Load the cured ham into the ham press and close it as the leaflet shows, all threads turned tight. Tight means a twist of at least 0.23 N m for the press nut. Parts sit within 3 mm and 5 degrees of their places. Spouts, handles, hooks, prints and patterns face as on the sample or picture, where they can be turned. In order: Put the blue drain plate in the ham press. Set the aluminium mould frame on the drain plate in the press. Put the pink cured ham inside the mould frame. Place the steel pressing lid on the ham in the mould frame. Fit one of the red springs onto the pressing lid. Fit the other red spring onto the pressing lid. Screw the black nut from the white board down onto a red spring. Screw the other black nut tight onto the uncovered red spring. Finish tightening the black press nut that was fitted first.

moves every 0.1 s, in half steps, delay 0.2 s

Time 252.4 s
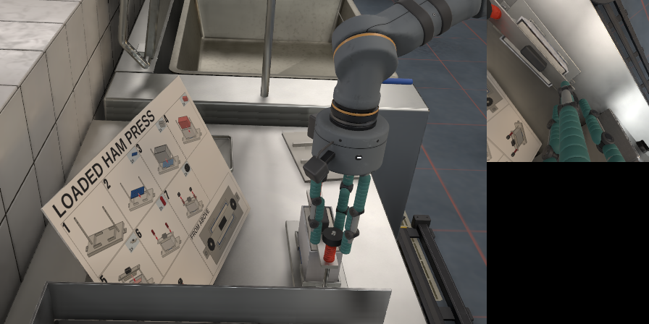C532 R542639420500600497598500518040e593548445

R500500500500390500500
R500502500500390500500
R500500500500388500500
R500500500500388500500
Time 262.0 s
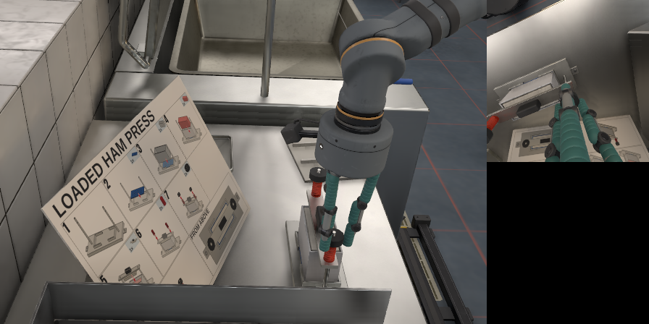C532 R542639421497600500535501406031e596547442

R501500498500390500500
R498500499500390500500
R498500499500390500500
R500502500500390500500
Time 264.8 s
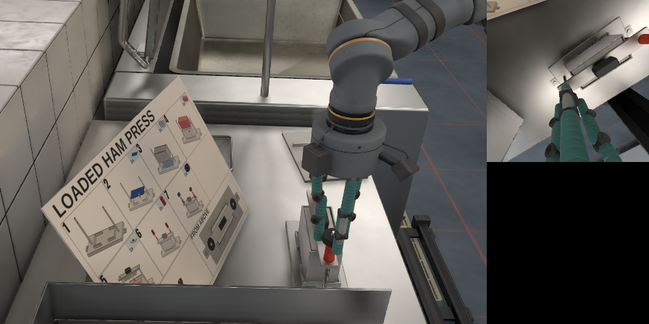C532 R542639420502600500496500600030e591551446

R502502499498604499500
R502502499498602499500
R501502498499602498500
R501502498498604499500
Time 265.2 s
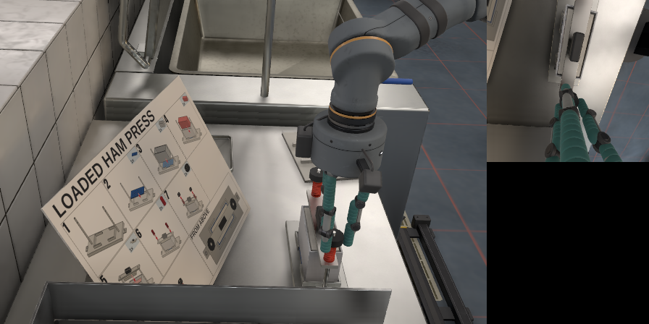C532 R542640420501600498567500574030e592550446

R501502498498604499500
R501502498498602499500
R501502498498602499500e506494502
R501502498498604499500
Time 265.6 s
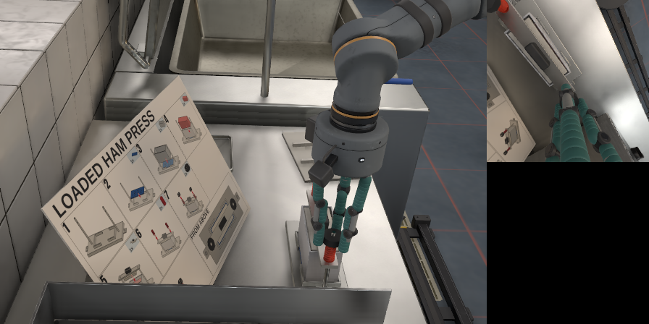C532 R542640420499600498600501506030e593548445

R500502500498604499500
R501502498498596499500
R501502498498560499500
hold
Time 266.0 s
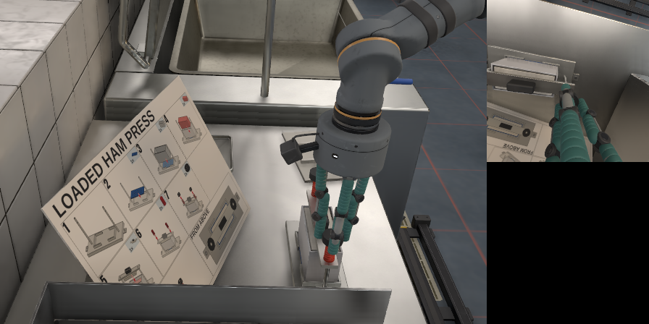C532 R542640421498600499576501435030e595547443

hold
hold
R501502498498454501510
R501502498498408501500
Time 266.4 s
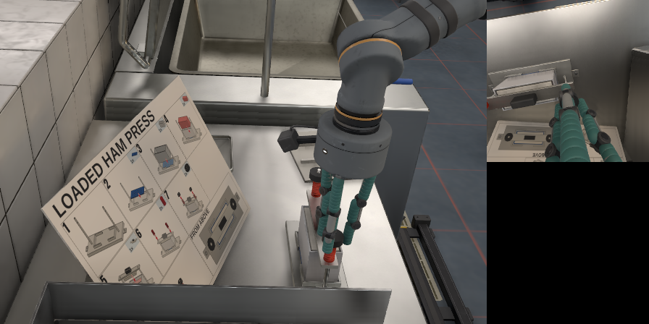C532 R542640421498600500556501417030e595547443

R501502498498390499500
R500498500498388499500
R500498500499390502500
R500500500499392502500
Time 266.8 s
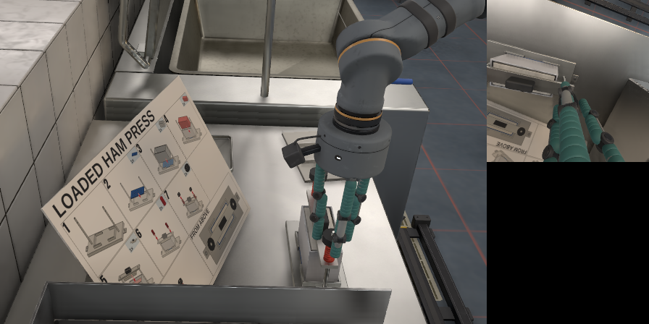C532 R542640420499600498590501457040e594548444

R500500500500390500500
R498500501500390500500
R500500500498390499500
R502500501498392499460
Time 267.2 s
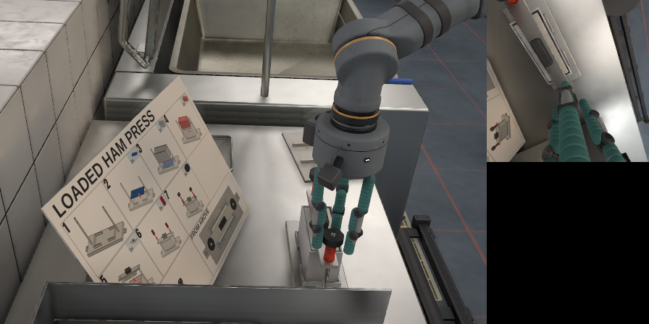C532 R542640420500600498593501538040e593549446

R500500500500392500500
R500500500500398500500
R501500498500436500500
R502500499500478500500
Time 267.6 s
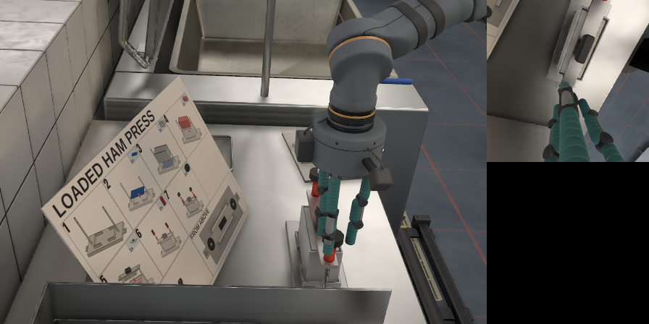C532 R542640421503600499536500593034e591551447

hold
hold
R503500497500542500500
R503500497498582499500
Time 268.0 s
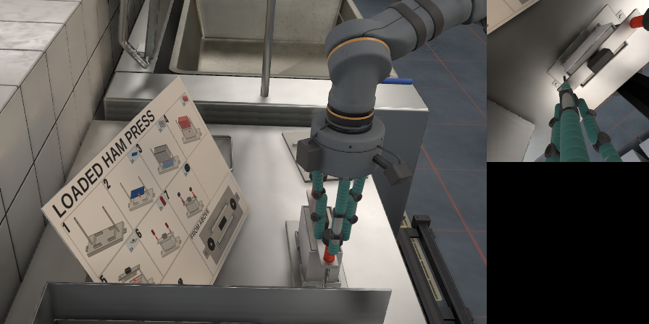C532 R542640421502600500507500600030e591551447

R503500497498598499500
R503500497499600498500
R503500497499602498500
R501500496498602499500
